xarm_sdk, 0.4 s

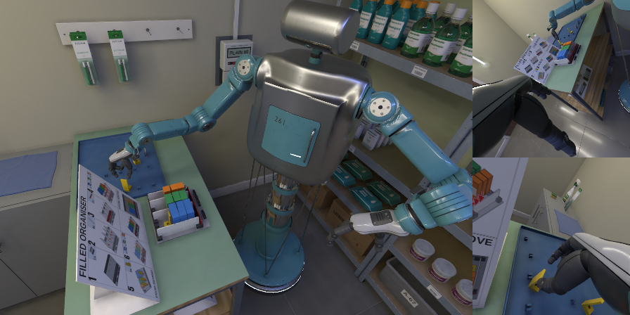R 498 -529 99, 12 7 -99, 49 -87 -1, 21, tips 15 22 124, 15 72 125, 7 44 74. L 400 329 302, 0 0 -100, -42 91 0, 96, tips 15 12 123, 21 -106 124, 4 -106 125. Base. Camera 886 265 857, -66 -41 -63, -57 82 6
right.set_servo_cartesian([497.6, -528.7, 98.6, -179.7, -7.9, 29.2])
right.set_gripper_position(189)
right.move_thumb(15.3, 21.7, 124.4)
right.move_index(15.5, 72.3, 125.4)
right.move_middle(6.6, 43.8, 74.5)
left.set_servo_cartesian([400.0, 329.4, 302.5, -179.9, 0.0, -154.9])
left.set_gripper_position(850)
left.move_thumb(15.2, 12.0, 123.1)
left.move_index(21.2, -105.7, 124.2)
left.move_middle(4.1, -106.2, 125.3)
base.move(0.0, 0.0, 0.0)

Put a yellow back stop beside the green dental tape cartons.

right.set_servo_cartesian([496.7, -528.5, 72.8, -180.2, -7.8, 29.3])
right.set_gripper_position(186)
right.move_thumb(15.4, 21.5, 124.5)
right.move_index(15.5, 72.8, 125.3)
right.move_middle(6.5, 43.9, 74.5)
left.set_servo_cartesian([400.1, 329.3, 302.2, -179.9, 0.0, -154.9])
left.move_thumb(15.1, 11.9, 123.1)
left.move_index(21.2, -105.6, 124.3)
left.move_middle(4.1, -106.1, 125.3)
base.move(-0.1, -0.1, 0.0)
